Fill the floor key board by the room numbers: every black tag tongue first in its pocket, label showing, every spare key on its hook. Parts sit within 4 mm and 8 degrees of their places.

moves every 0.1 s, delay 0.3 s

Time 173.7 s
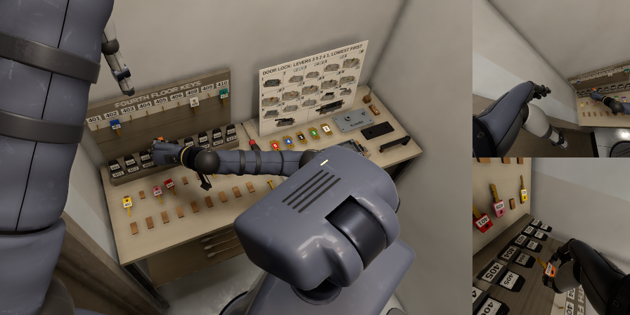C557 R445716407464530588407500462013t515527624i515566625m507545564r490542557l478541552e565710379 L458572334500600500572500431096t515512623i521394624m504394625r487393622l472396602e455574257

R500489523520500509500
R495496521515500506500
R495500513
R498501504503501500500
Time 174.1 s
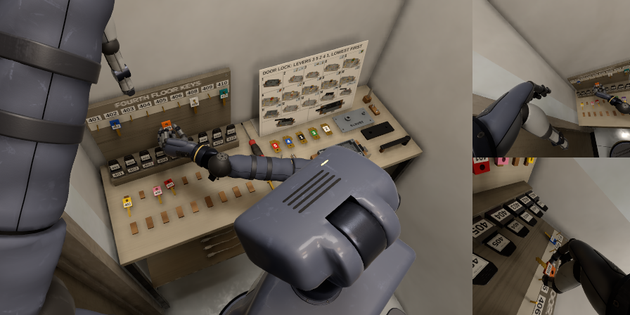C557 R450706416463491593407499463013t515527624i515566625m507545564r490542557l478541552e569716372 L458572334500600500572500431096t515512623i521394624m504394625r487393622l472396602e455574258

R500500501
hold
hold
R498501506500501502500
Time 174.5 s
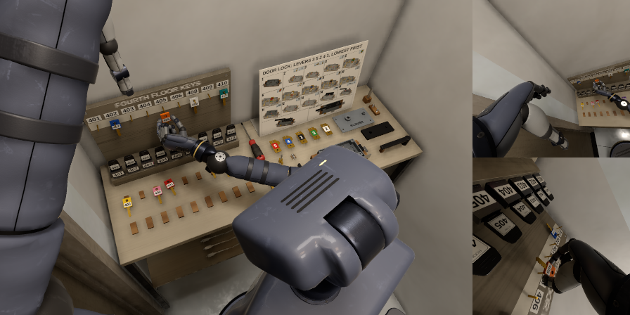C557 R449705420464480591407500463013t515527624i515566625m507545564r490542557l478541552e566718368 L457572334500600500572500431096t515512623i521394624m504394625r487393622l472396602e455574258

R496502511500502503500
R494503513499502502500
R494503514
R495503514
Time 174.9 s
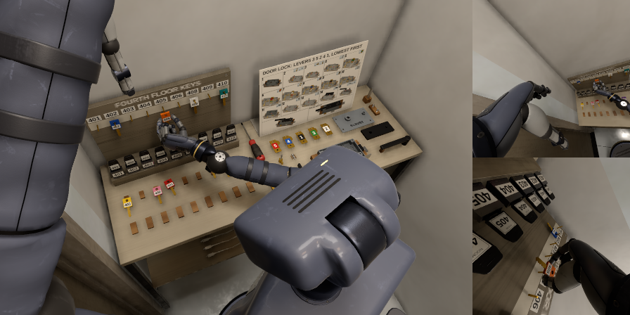C557 R448705422466479592407498464013t515527624i515566625m507545564r490542557l478541552e564720365 L458572334500600500572500431096t515512623i521394624m504394625r487393622l472396602e455574258

R496503511
R498502506
R499502502
hold
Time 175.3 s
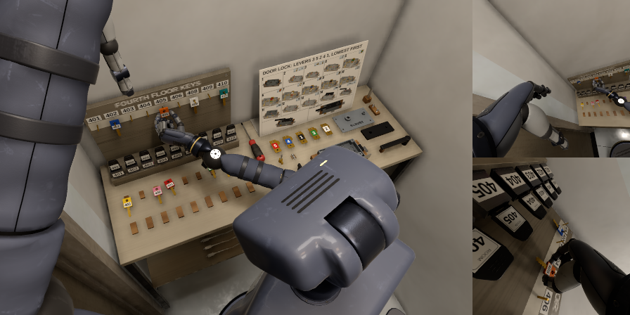C557 R446707428467480592406497466013t515527624i515566625m507545564r490542557l478541552e560720364 L458572334500600500572500431096t515512623i521394624m504394625r487393622l472396602e455574257

hold
hold
hold
R500499499500499500500
